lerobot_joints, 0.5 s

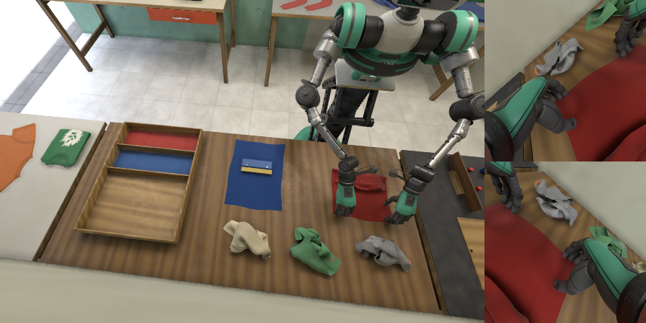R joints 55 24 -64 65 38 -48 37, 630 -97 19, 0 9 -100, 99 14 1, 53, tips 15 13 124, 21 81 126, 4 81 126, -13 81 121, -28 84 110. L joints 67 24 -84 63 47 -41 47, 638 89 22, 1 -10 -100, -99 13 -2, 54, tips 15 -13 124, 21 -81 126, 4 -81 125, -12 -82 122, -28 -84 109. Torso joints 313. Base. Camera 976 -518 962, -47 -5 -88, -12 99 1
{"right_j1.pos": 54.7, "right_j2.pos": 23.5, "right_j3.pos": -63.7, "right_j4.pos": 65.2, "right_j5.pos": 37.7, "right_j6.pos": -47.9, "right_j7.pos": 37.1, "right_grip.pos": 56, "right_thumb_x.pos": 14.9, "right_thumb_y.pos": 12.7, "right_thumb_z.pos": 124.4, "right_index_x.pos": 21.1, "right_index_y.pos": 81.2, "right_index_z.pos": 125.5, "right_middle_x.pos": 4.2, "right_middle_y.pos": 81.0, "right_middle_z.pos": 125.8, "right_ring_x.pos": -12.5, "right_ring_y.pos": 81.4, "right_ring_z.pos": 121.3, "right_little_x.pos": -27.9, "right_little_y.pos": 83.9, "right_little_z.pos": 109.6, "left_j1.pos": 66.7, "left_j2.pos": 24.4, "left_j3.pos": -84.3, "left_j4.pos": 62.6, "left_j5.pos": 47.0, "left_j6.pos": -40.8, "left_j7.pos": 47.3, "left_grip.pos": 56, "left_thumb_x.pos": 14.8, "left_thumb_y.pos": -12.8, "left_thumb_z.pos": 124.3, "left_index_x.pos": 20.8, "left_index_y.pos": -81.4, "left_index_z.pos": 125.7, "left_middle_x.pos": 4.2, "left_middle_y.pos": -81.3, "left_middle_z.pos": 125.3, "left_ring_x.pos": -12.5, "left_ring_y.pos": -81.7, "left_ring_z.pos": 121.6, "left_little_x.pos": -27.9, "left_little_y.pos": -83.9, "left_little_z.pos": 109.4, "t1.pos": 312.7, "forward.pos": 0.0, "left.pos": 0.0, "turn_left.pos": 0.0}

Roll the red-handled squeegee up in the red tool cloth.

{"right_j1.pos": 54.3, "right_j2.pos": 22.9, "right_j3.pos": -63.8, "right_j4.pos": 63.9, "right_j5.pos": 37.2, "right_j6.pos": -46.8, "right_j7.pos": 37.1, "right_grip.pos": 56, "right_thumb_x.pos": 15.0, "right_thumb_y.pos": 12.4, "right_thumb_z.pos": 124.4, "right_index_x.pos": 21.1, "right_index_y.pos": 81.4, "right_index_z.pos": 125.5, "right_middle_x.pos": 4.3, "right_middle_y.pos": 81.1, "right_middle_z.pos": 125.7, "right_ring_x.pos": -12.5, "right_ring_y.pos": 81.6, "right_ring_z.pos": 121.3, "right_little_x.pos": -27.8, "right_little_y.pos": 83.9, "right_little_z.pos": 109.6, "left_j1.pos": 66.1, "left_j2.pos": 24.0, "left_j3.pos": -84.2, "left_j4.pos": 61.5, "left_j5.pos": 46.7, "left_j6.pos": -39.9, "left_j7.pos": 47.2, "left_grip.pos": 56, "left_thumb_x.pos": 14.9, "left_thumb_y.pos": -12.5, "left_thumb_z.pos": 124.3, "left_index_x.pos": 20.8, "left_index_y.pos": -81.6, "left_index_z.pos": 125.7, "left_middle_x.pos": 4.2, "left_middle_y.pos": -81.3, "left_middle_z.pos": 125.2, "left_ring_x.pos": -12.4, "left_ring_y.pos": -81.9, "left_ring_z.pos": 121.6, "left_little_x.pos": -27.8, "left_little_y.pos": -84.1, "left_little_z.pos": 109.3, "t1.pos": 312.6, "forward.pos": 0.0, "left.pos": 0.1, "turn_left.pos": 0.0}
